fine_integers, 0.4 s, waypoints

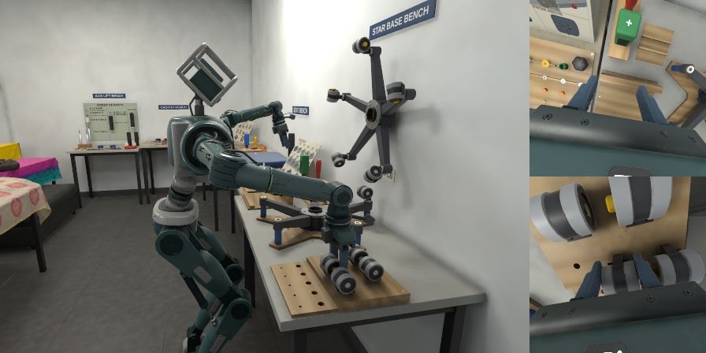R 394 -554 53, 6 -1 -100, 0 -100 0, 50. L 475 322 276, 28 0 -96, 0 -100 0, 64. Base. Camera 29 -1299 500, 19 95 -23, 98 -20 0
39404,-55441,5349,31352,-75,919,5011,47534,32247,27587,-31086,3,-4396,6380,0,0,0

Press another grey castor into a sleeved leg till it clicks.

39309,-55442,6751,31347,-123,915,3991,47549,32252,27588,-31086,2,-4394,6380,-1,1,0
